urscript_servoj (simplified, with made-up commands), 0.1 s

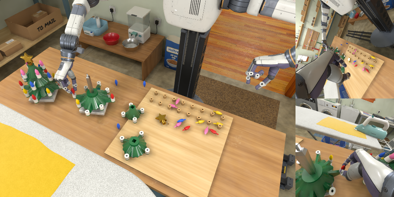R joints 68 61 -84 83 -109 34 -134, 651 -352 97, 8 35 -93, 98 -18 1, 3, tips 15 35 124, 16 60 125, 7 45 63, -10 43 56, -22 42 50. L joints 98 82 -88 96 132 -86 -101, 458 380 304, 32 -13 -94, 35 94 -1, 11, tips 15 -29 125, 15 -65 126, 6 -43 74, -10 -40 66, -22 -39 60. Torso joints 721. Base. Camera 1127 301 843, -59 -31 -74, -46 89 0
right: servoj([1.1838, 1.0729, -1.4650, 1.4568, -1.9063, 0.5886, -2.3305])
right: rq_move(248)
right: set_thumb([0.015, 0.035, 0.124])
right: set_index([0.016, 0.060, 0.125])
right: set_middle([0.007, 0.045, 0.063])
right: set_ring([-0.010, 0.043, 0.056])
right: set_little([-0.022, 0.042, 0.050])
left: servoj([1.7165, 1.4281, -1.5318, 1.6786, 2.3063, -1.4984, -1.7544])
left: rq_move(227)
left: set_thumb([0.015, -0.029, 0.125])
left: set_index([0.015, -0.065, 0.126])
left: set_middle([0.006, -0.043, 0.074])
left: set_ring([-0.010, -0.040, 0.066])
left: set_little([-0.022, -0.039, 0.060])
set_torso([0.721])
set_base([0.000, 0.000, 0.0000])

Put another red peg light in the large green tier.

right: servoj([1.1649, 1.0627, -1.4691, 1.4408, -1.9155, 0.5659, -2.3286])
right: rq_move(255)
right: set_thumb([0.016, 0.040, 0.123])
right: set_index([0.017, 0.054, 0.124])
right: set_little([-0.022, 0.042, 0.052])
left: set_thumb([0.015, -0.028, 0.125])
left: set_index([0.015, -0.064, 0.126])
left: set_little([-0.021, -0.039, 0.060])
set_base([0.000, 0.000, 0.0001])
